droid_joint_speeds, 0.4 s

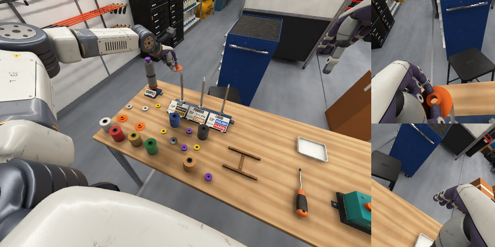R joints 100 32 -66 91 -113 98 -127, 610 -134 455, 0 0 -100, 100 0 0, 96, tips 15 -12 123, 21 106 124, 4 106 125, -13 107 122, -28 104 102. L joints 106 56 -118 78 93 -35 50, 702 359 253, 13 -40 -91, -95 -31 0, 9, tips 18 -29 107, 18 -63 108, 6 -45 65, -10 -42 58, -21 -41 53. Torso joints 818. Base. Head 25 51. Camera 118 33 644, 57 27 -78, 43 -90 0

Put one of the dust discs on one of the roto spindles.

[0.00, 0.00, 0.00, 0.01, 0.00, 0.01, 0.01, 0.00, 0.000, 0.000, 0.000, 0.000, 0.000, 0.000, 0.000, 0.000, 0.000, 0.000, 0.000, 0.000, 0.000, 0.000, 0.000, -0.08, -0.11, -0.01, -0.01, -0.14, 0.08, 0.19, 1.00, 0.000, 0.000, 0.000, 0.000, 0.000, 0.000, 0.000, 0.000, 0.000, 0.000, 0.000, 0.000, 0.000, 0.000, 0.000, 0.000, 0.000, 0.000, 0.000, 0.00, 0.00]
